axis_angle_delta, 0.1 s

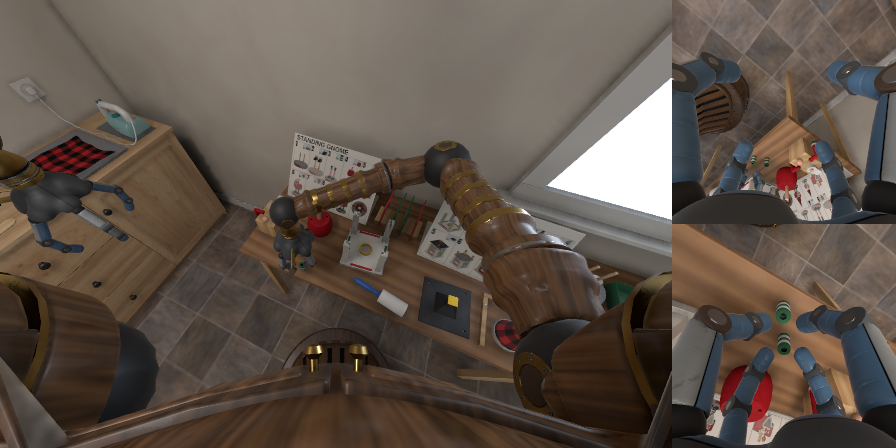R 453 138 106, 0 0 -100, 64 77 0, 44, tips 0 -32 179, 32 1 179, 0 32 179, -31 0 179. L 440 649 342, 0 0 -100, 45 89 0, 130, tips 0 75 179, 74 0 179, 0 -74 179, -75 0 179. Base. Head 0 57. Camera 105 5 868, 54 0 -84, 0 -100 0

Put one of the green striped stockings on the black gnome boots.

right position: 0.1 0.0 -1.5; gripper: 4.4; thumb: 0.0 -0.1 0.0; index: 0.0 0.0 0.0; middle: 0.0 0.0 0.0; ring: 0.0 0.0 0.0
left position: 0.0 0.0 0.0; gripper: 13.0; thumb: 0.0 0.0 -0.1; index: 0.0 0.0 0.0; middle: 0.0 0.0 0.0; ring: -0.1 0.0 0.0
base: 0.0 0.0 0.0
